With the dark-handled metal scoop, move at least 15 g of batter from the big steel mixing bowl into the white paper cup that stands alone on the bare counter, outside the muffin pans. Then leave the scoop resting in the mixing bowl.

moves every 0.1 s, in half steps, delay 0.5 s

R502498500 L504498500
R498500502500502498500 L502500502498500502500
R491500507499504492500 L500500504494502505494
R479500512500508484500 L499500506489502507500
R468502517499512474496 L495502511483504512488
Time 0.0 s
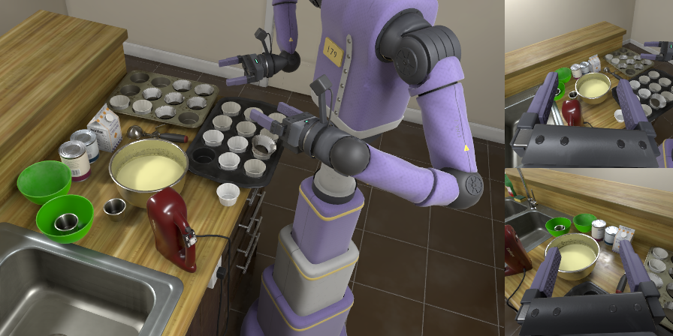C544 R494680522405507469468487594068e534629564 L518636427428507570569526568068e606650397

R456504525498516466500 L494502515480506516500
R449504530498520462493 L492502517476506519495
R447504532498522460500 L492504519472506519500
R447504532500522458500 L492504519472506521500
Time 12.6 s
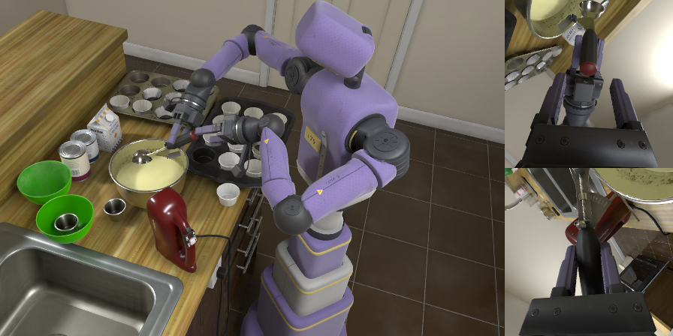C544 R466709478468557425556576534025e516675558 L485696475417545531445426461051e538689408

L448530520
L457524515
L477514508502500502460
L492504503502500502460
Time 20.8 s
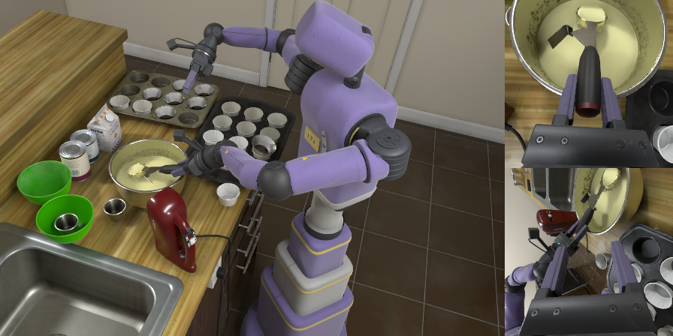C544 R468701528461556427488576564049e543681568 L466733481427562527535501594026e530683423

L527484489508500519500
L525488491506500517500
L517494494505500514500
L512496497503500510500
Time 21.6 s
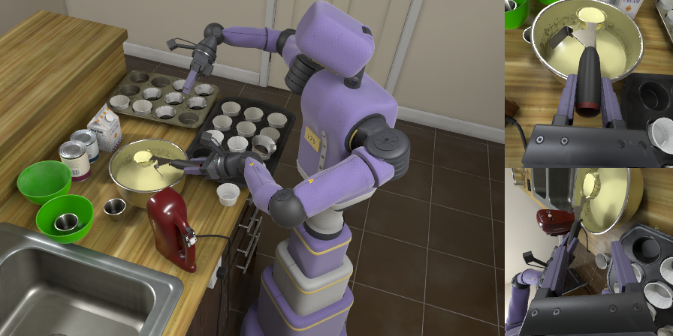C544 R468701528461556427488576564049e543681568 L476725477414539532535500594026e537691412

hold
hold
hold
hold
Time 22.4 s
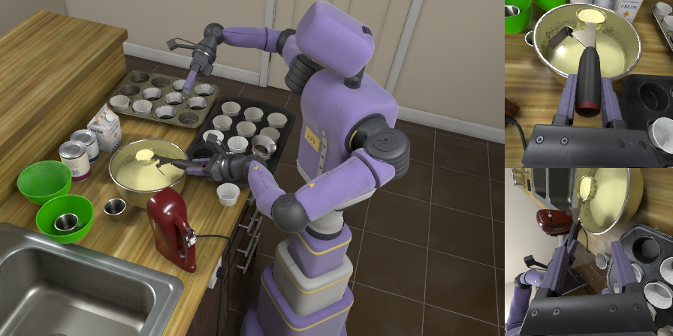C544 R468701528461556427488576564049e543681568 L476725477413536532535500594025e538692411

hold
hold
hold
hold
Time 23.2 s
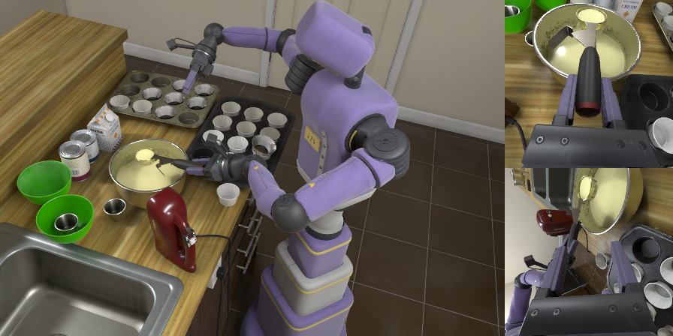C544 R468701528461556427488576564049e543681568 L476725477413536532535500594025e537692411

hold
hold
hold
hold
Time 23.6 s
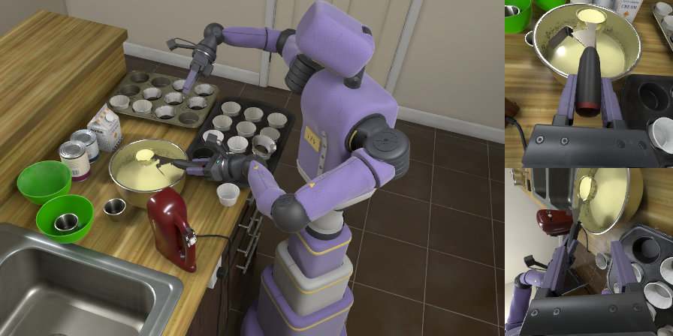C544 R468701528461556427488576564049e543681568 L476725477413536532535500594025e537692411

hold
hold
hold
hold
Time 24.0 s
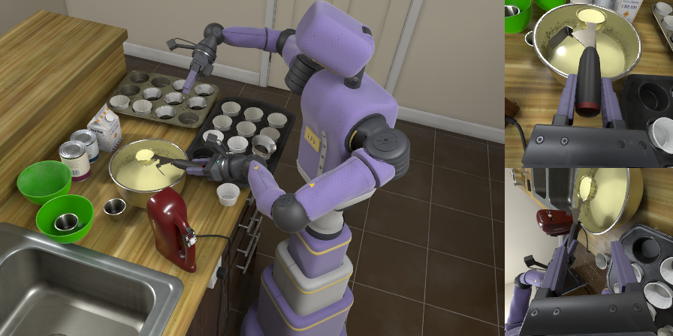C544 R468701528461556427488576564049e543681568 L476725477413536532535500594025e537692411

hold
hold
hold
hold
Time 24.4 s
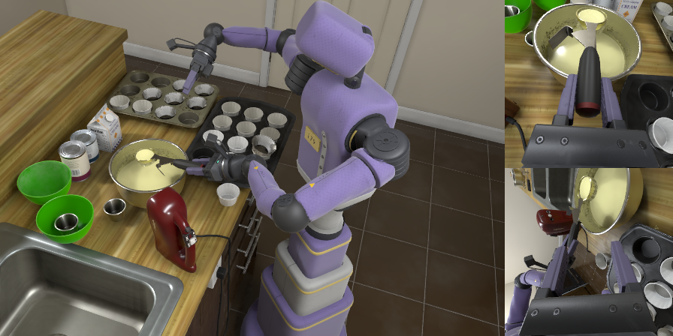C544 R468701528461556427488576564049e543681568 L476725477413536532535500594025e537692411

hold
hold
L510498497502502502500
L515498492502504502500
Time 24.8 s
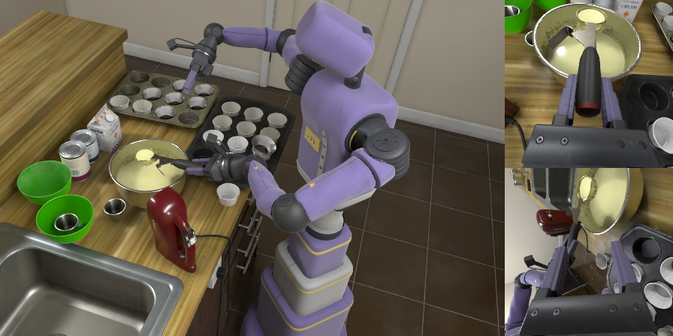C544 R468701528461556427488576564049e543681568 L476725477413536532535500594025e537692411

L523498488500504502500
L531498487500506502500
L538500482500510502500
L546500479500512502500
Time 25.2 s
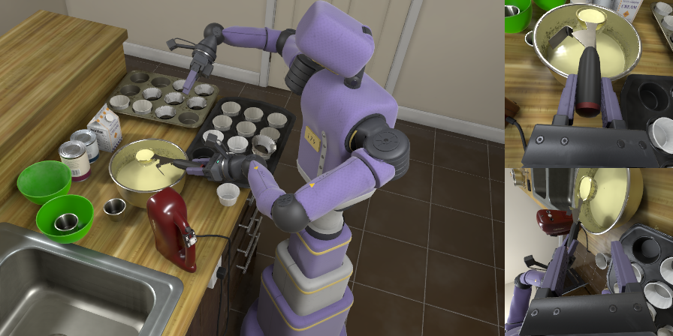C544 R468701528461556427488576564049e543681568 L476725477413536533535500594025e538692411

L554500476502514502500
L558500474502516502500
L559500472500516502500
L558500474500516502500
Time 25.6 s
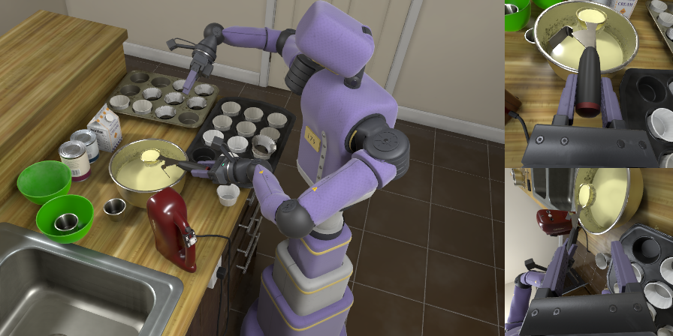C544 R468701528461556427488576564049e543681568 L482725475414535537539500592025e541692405

L558502474502516502500
L558502474502514504500
L556504474502514504500
L554504476500516502500
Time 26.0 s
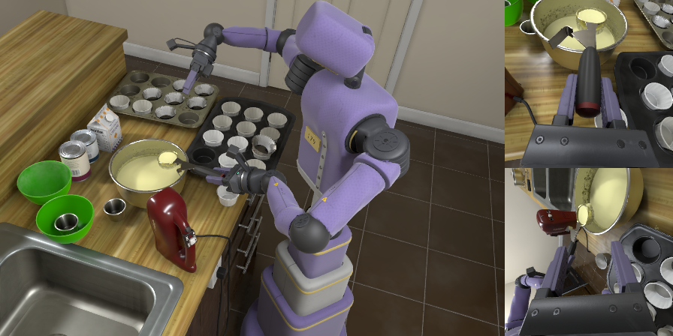C544 R468701528461556427488576564049e543681568 L493726469418534547550500587025e550692395

L552508476500514500500
L550510477500514500500
L546514479500512500500
L542518481500510498500
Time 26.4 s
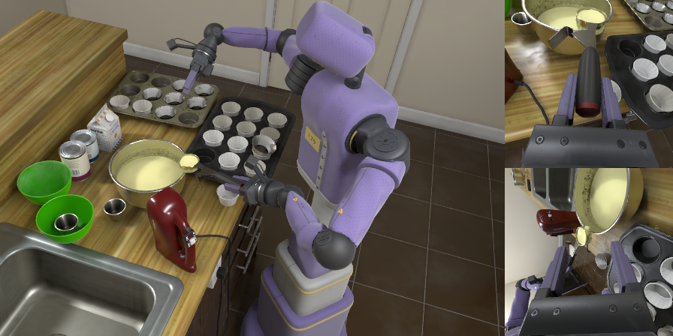C544 R468701528461556427488576564049e542681568 L506726463424532556559500581025e562691387

L535520484498510496500
L529522487497508494500
L525520489499504492500
L521518492499504492500
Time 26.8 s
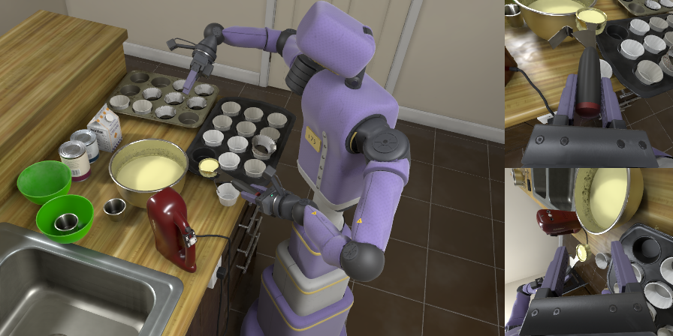C544 R468701528461556427488576564049e542681568 L516728459430532563567500574025e572691383

L514516495499502492500
L510514497499500494500
L506508499502500496500
L504504500502500496500
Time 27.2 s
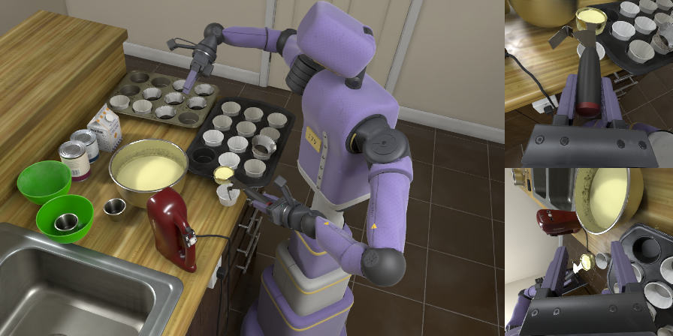C544 R468701528461556427488576564049e542681568 L524733456436536568573498569025e581691381

hold
hold
L504498500
hold
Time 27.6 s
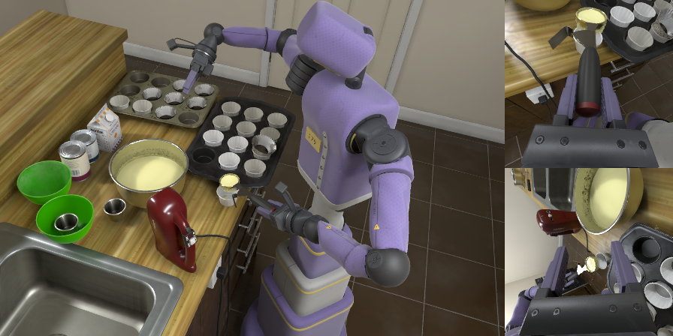C544 R468701528461556427488576564049e542681568 L526737455439540568573495568025e582691381

hold
hold
hold
hold
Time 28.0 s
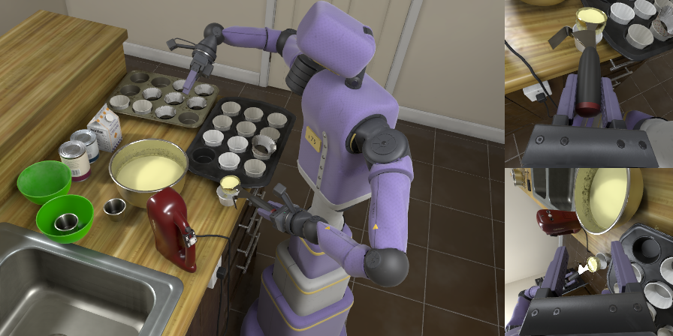C544 R468701528461556427488576564049e542681568 L526737455440541569573493568025e581691381

hold
L504496502502498498500
L506496503503498492500
L506492503506498485500
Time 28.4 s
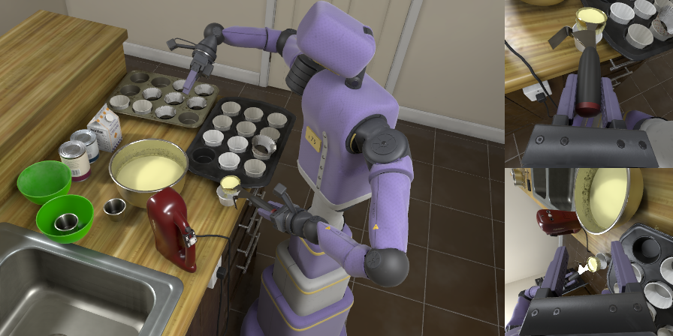C544 R468701528461556427488576564049e542681568 L526737455440541569573493568025e581691381

L509490505510496481500
L509488505513494474500
L509486505515492470500
L509486505515492470500
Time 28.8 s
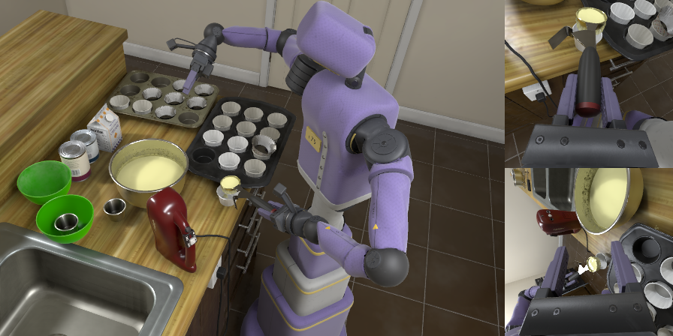C544 R468701528461556427488576564049e542681568 L527737455440542568572491569025e580690381

L509486507515494472500
L505488506515492472500
L502488504515490472500
L500488504517490472500
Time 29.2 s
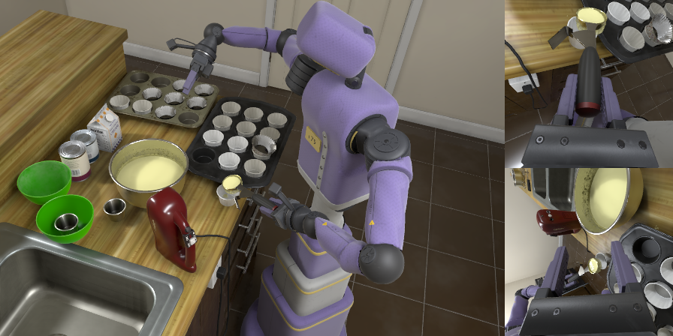C544 R468701528461556427488576564049e542681568 L528735456445547570566473570025e576685380

L500490502517490472500
L498490500517488474500
L498488500517488474500
L498488500517488474500
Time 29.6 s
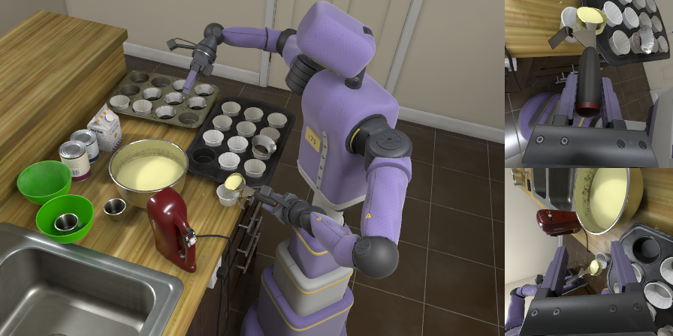C544 R468701528461556427488576564049e542681568 L529733457452550572553451569025e573681380

L496490500519488474500
L498492502519488474500
L500492500519488474500
L500492498519488474500
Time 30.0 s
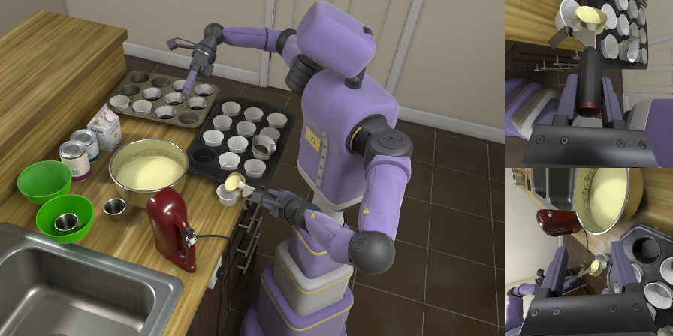C544 R468701528461556427488576564049e542681568 L528731458457551575534433565025e571678380

L500494498520486476500
L498494498520486476500
L498494498520486476500
L500494498520486476500
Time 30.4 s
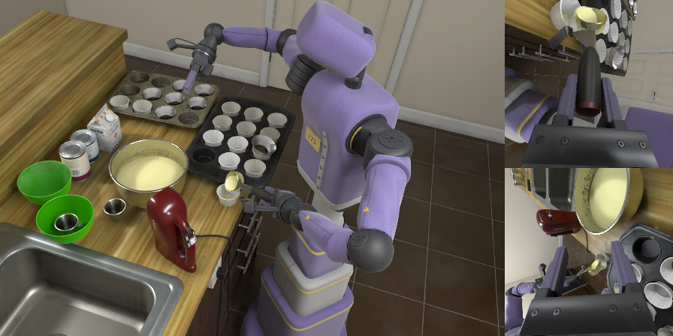C544 R468701528461556427488576564049e542681568 L527729458461548578513419557025e570678380

L500494498520486476500
L498494498520486476500
L500494498520486478500
L500494498518488480500
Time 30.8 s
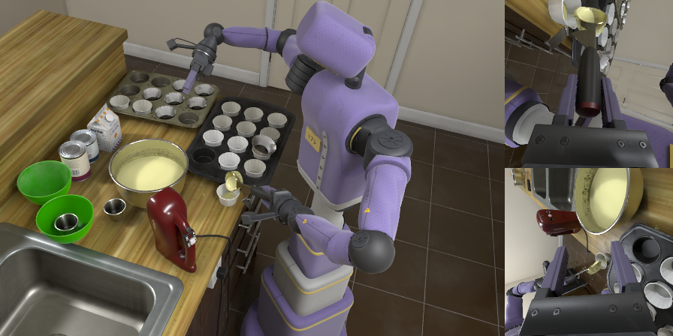C544 R468701528461556427488576564049e542681568 L526728458462544581490411544025e571679380

L500496498514490482500
L500498498509494487500
L502498500507496493500
hold
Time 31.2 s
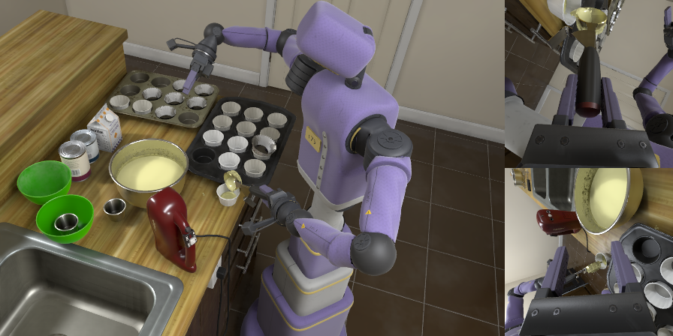C544 R468701528461556427488576564049e542681568 L525727458461539583469409528025e573681380

L504498500502498498500
L504496498502498498500
hold
L502498500502500500500
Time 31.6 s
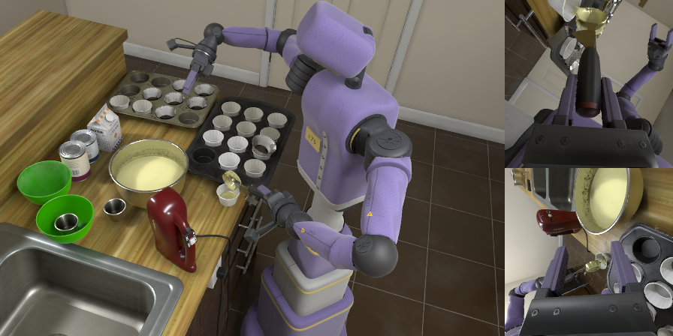C544 R468701528461556427488576564049e542681568 L524727458460536584457412517025e573681380

hold
hold
hold
hold
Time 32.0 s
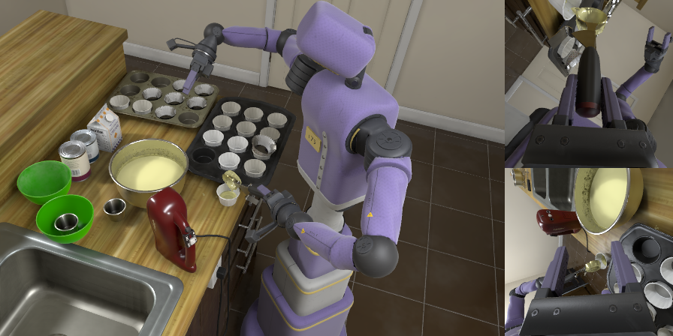C544 R468701528461556427488576564049e542681568 L524727458459535584455412515025e574681380

hold
hold
hold
hold
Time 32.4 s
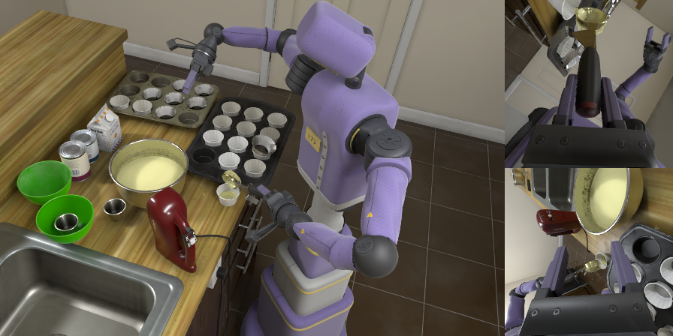C544 R468701528461556427488576564049e542681568 L524727458459535584454412514025e573682380

hold
hold
hold
hold
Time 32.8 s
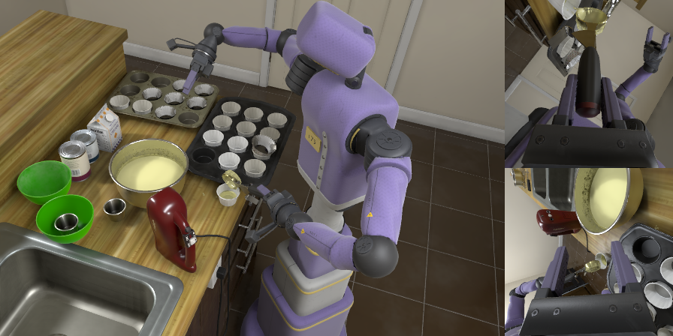C544 R468701528461556427488576564049e542681568 L524727458459535584454412514025e573682380

hold
hold
hold
hold
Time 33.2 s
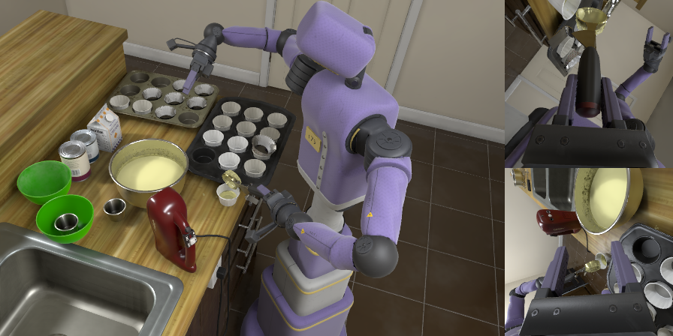C544 R468701528461556427488576564049e542681568 L524727458459535584454412514025e573682380

hold
hold
hold
hold
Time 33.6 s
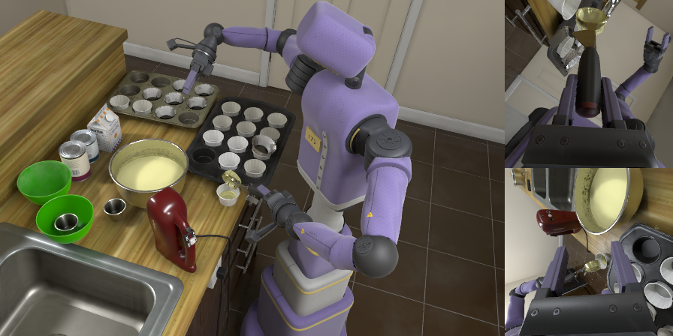C544 R468701528461556427488576564049e542681568 L524727458459535584454412514025e573682380

hold
hold
hold
hold
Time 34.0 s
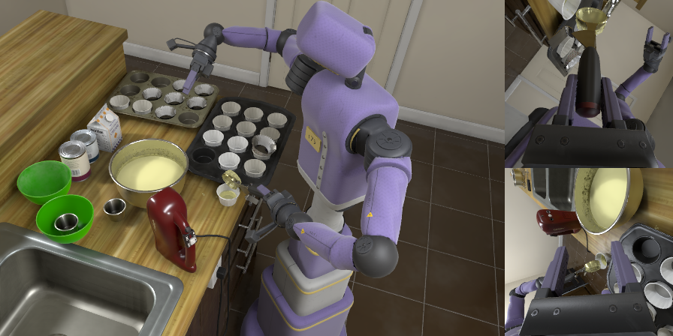C544 R468701528461556427488576564049e542681568 L524727458459535584454412514025e573682380

hold
hold
hold
hold
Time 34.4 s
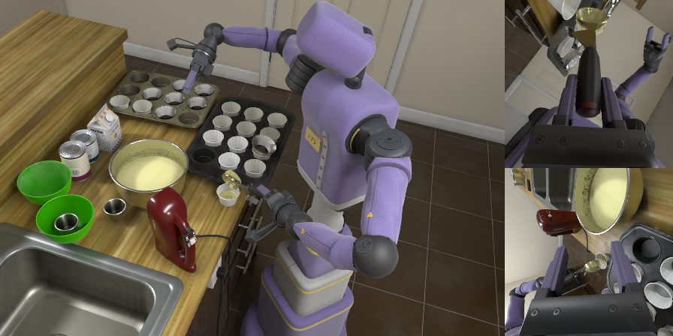C544 R468701528461556427488576564049e542681568 L524727458459535584454412514025e573682380

hold
hold
hold
hold
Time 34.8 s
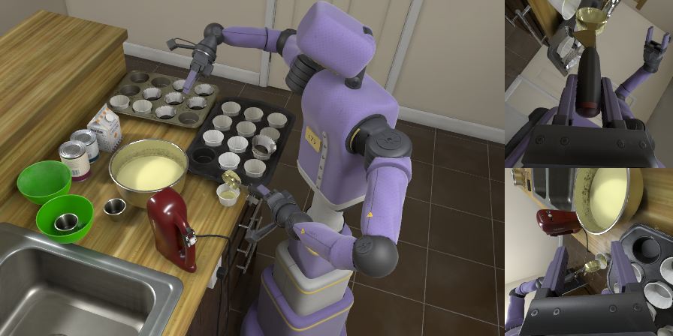C544 R468701528461556427488576564049e542681568 L524727458459535584454412514025e573682380

hold
L504498500497502506500
L506498499491506513500
L506498499484512520500
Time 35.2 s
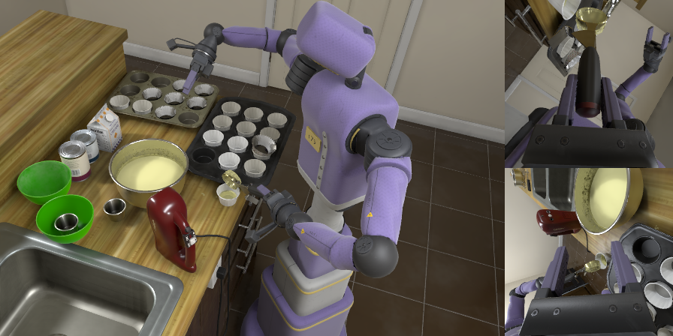C544 R468701528461556427488576564049e542681568 L524727458459535584454412514025e573682380

L508498501477518529500
L508498501472522537500
L508496501468524542500
L502488502466522542500
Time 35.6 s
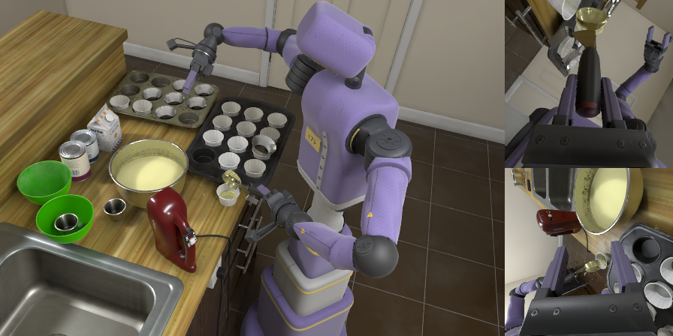C544 R468701528461556427488576564049e542681568 L524727458459535584456412516025e573682380

L492480505464520542500
L479468508464518542500
L465454512466514540500
L450448517466510536500
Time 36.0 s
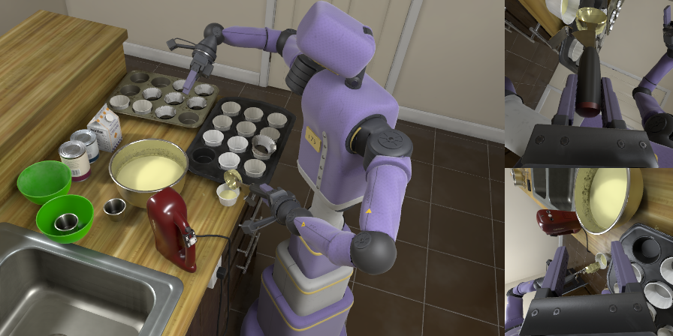C544 R468701528461556427488576564049e542681568 L525727458462543582483410539025e571677380

L436450525463504532500
L425460532461498526500
L420470539460494522500
L416480543460490520500
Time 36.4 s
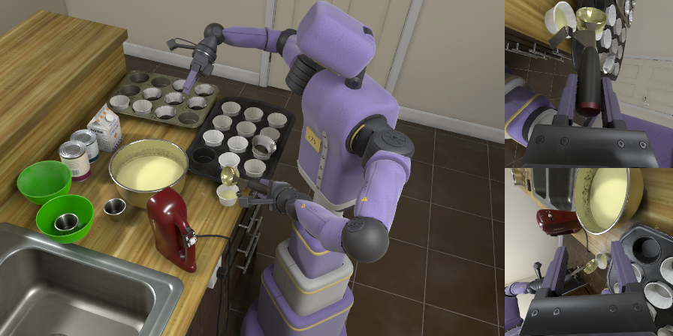C544 R468701528461556427488576564049e542681568 L521721460458553574517425564025e562666383

L416488545462490518500
L424500540465492514500
L431512531471494509500e472496612
L442526524479498506500e472524573
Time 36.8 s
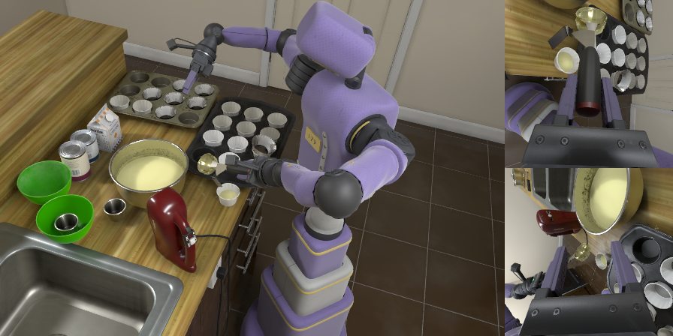C544 R468701528461556427488576564049e542681568 L508713465449562560532449580025e550651394

L451538515486500503500e471542549
L459544510490502499500e474550537
L463548508490504497500e477552531
L465548508492504497500e476562519
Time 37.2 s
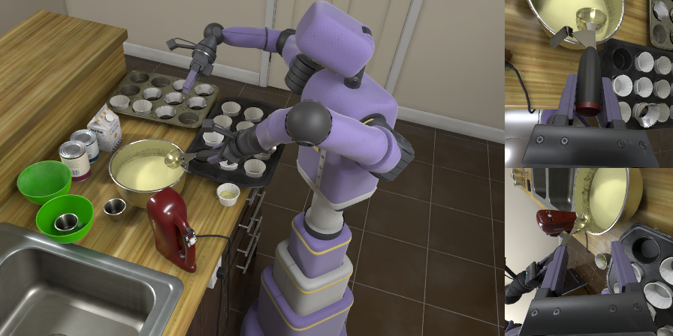C544 R468701529461556427488576564049e543681568 L487712475437570534531483594025e538638429

L467546510494504497500e476574503
L475542507494504497500e481574496
L482538504496502496500e488568497
L490528501498500496500e494552499
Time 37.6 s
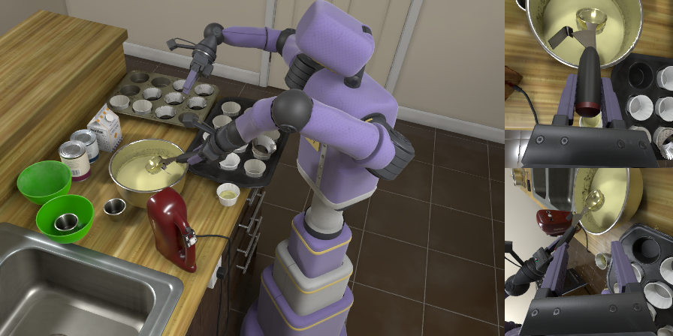C544 R468701528461556427488576564049e543681568 L475721478437574525532495595025e532647438

L498520498e494538501
L502514500500500498500e498528502
L506508497e498524498
Re494506499 L508504497e500514500
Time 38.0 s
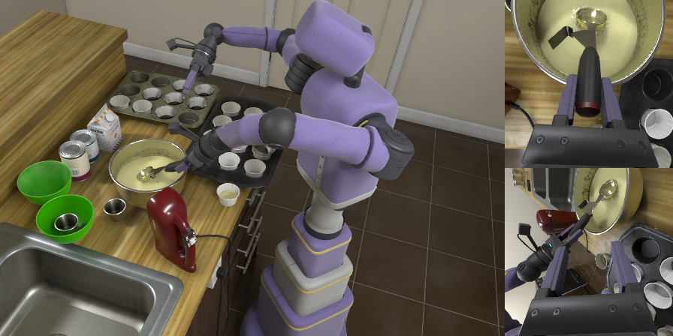C544 R468701528461556427488576564049e543681568 L468731480440577522535500594025e528662438

hold
hold
hold
hold
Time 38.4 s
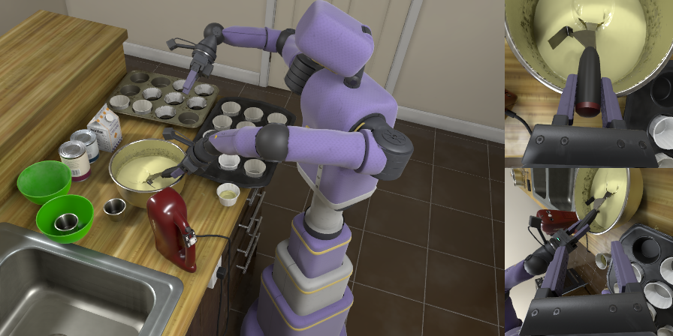C544 R468701528461556427488576564049e543681568 L466735481442578521535501594026e527667437

L506502497500500498515
hold
hold
hold
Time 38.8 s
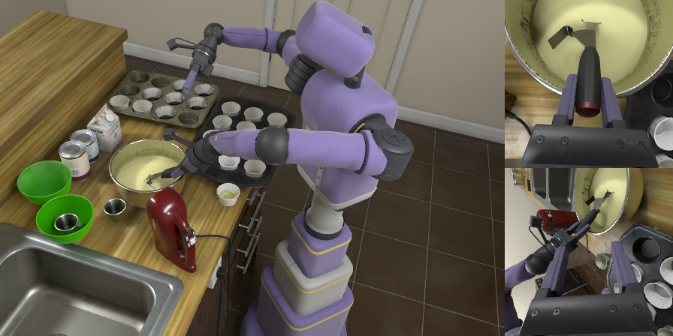C544 R468701528461556427488576564049e543682567 L466735481441578522535500594026e527668437

L508498499
hold
hold
L512490497
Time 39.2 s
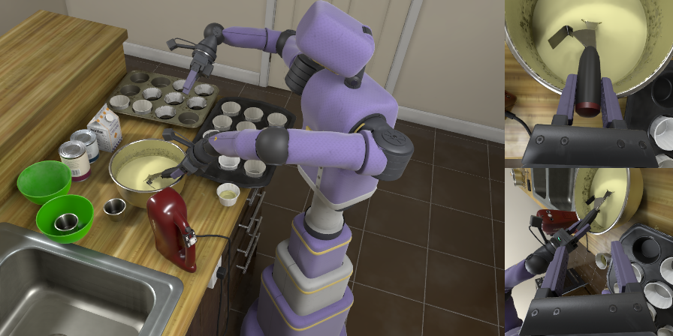C544 R468701528461556427488576564049e542682567 L466735481442578522535500594033e527668437

L517480494e500498482
L523466490e500494464
L529456487500500500508e504490459
L531444489
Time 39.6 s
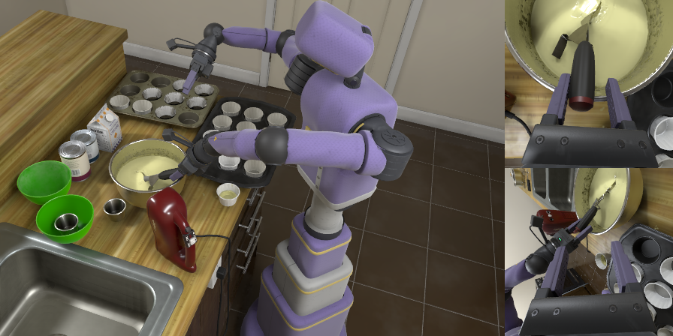C544 R468701528461556427488576564049e543682567 L466736481442579522535500594041e527668437

L533436488500500500521
L535430488
L533424488500500500507
L529434489
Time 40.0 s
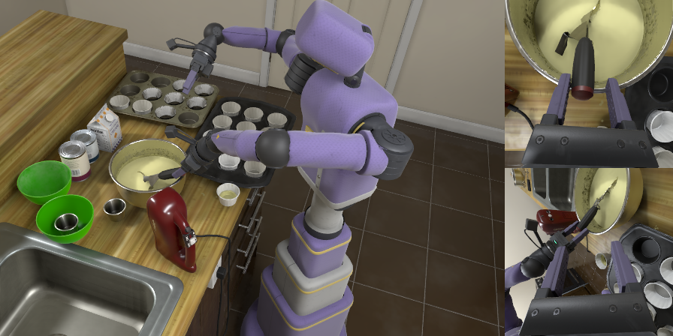C544 R468701528461556427488576564049e543682567 L469730480442579521535500594041e528665429

L523452492
L514474497
L506490499
hold
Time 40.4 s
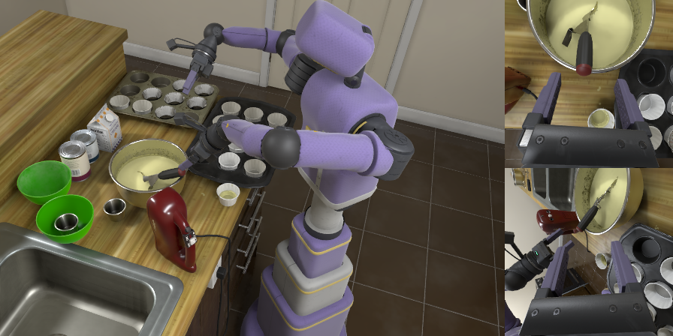C544 R468701528461556427488576564049e543682567 L475718477442579521535500594062e530656424

hold
hold
hold
hold
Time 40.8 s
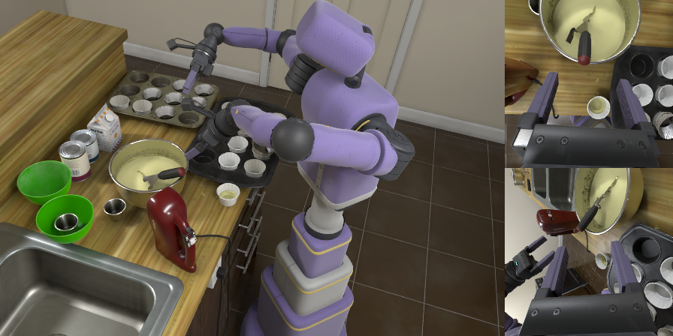C544 R468701528461556427488576564049e542682567 L479707476442579521535500594068e534649420

hold
hold
hold
hold
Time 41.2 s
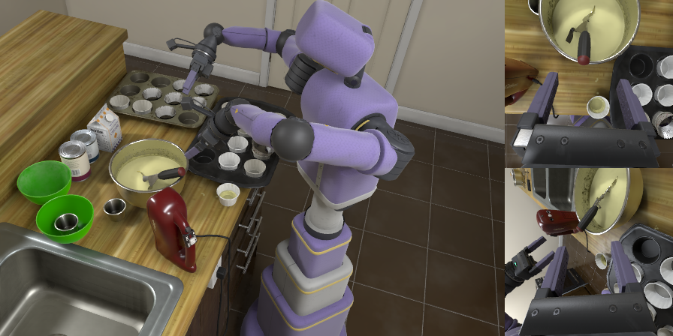C544 R468701528461556427488576564049e543682567 L479707476442579521535500594068e534649420

hold
hold
hold
hold
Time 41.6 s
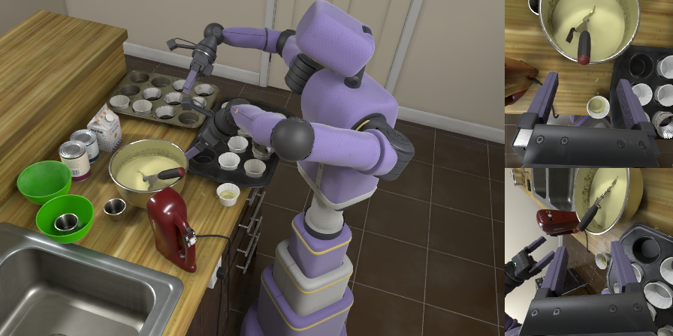C544 R468701528461556427488576564049e543682567 L479707476442579521535500594068e534649420

hold
hold
hold
hold
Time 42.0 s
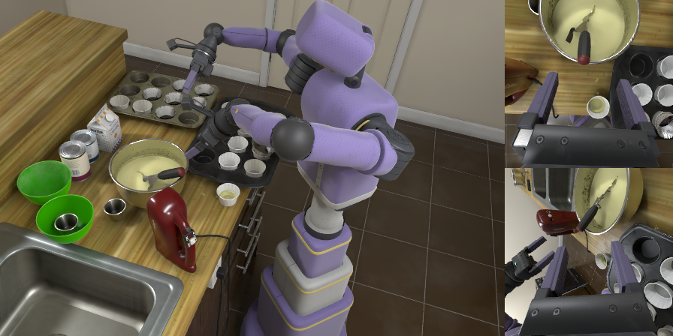C544 R468701528461556427488576564049e543682567 L479707476442579521535500594068e534649420

hold
hold
hold
hold
